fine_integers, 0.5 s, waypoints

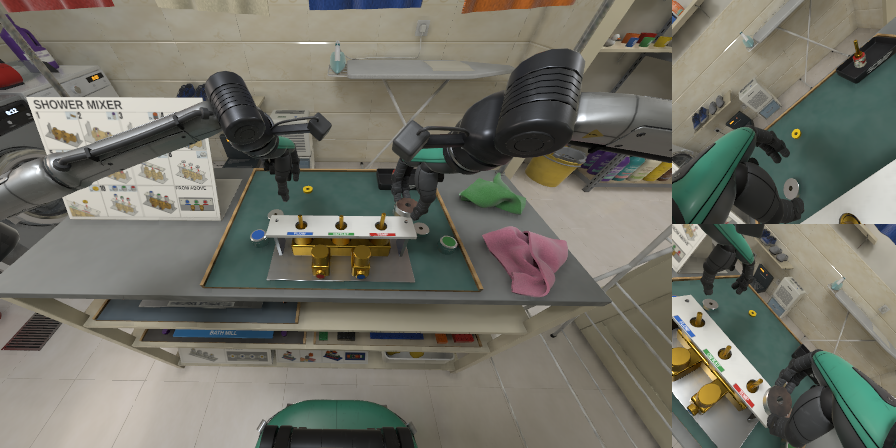R 448 -125 183, 0 -1 -100, 97 26 0, 33, tips 15 21 124, 24 69 126, 7 69 125, -10 43 56, -22 42 51. L 544 108 148, 0 1 -100, -100 6 0, 55, tips 15 -12 124, 24 -82 125, 6 -81 125, -10 -40 66, -21 -39 59. Base. Head 1 39. Camera 151 1 450, 68 1 -74, 1 -100 0
44776,-12477,18305,19077,24940,-112,3252,1515,2125,12424,2442,6892,12552,655,6863,12538,-1041,4274,5594,-2180,4152,5110,54385,10842,14802,-21550,22785,111,5453,1508,-1205,12444,2355,-8167,12544,612,-8149,12514,-970,-4000,6565,-2109,-3934,5921,0,0,0,103,6745

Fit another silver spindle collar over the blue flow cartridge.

47212,-2365,18452,17105,26307,-43,1770,1701,4051,11937,2264,5812,12265,636,5969,12240,-972,4314,5571,-2093,4075,5187,57769,16661,7014,-21115,23276,16,5540,1518,-1205,12445,2426,-8185,12544,611,-8268,12514,-979,-3994,6492,-2082,-3938,5930,7,-24,-4,106,6745
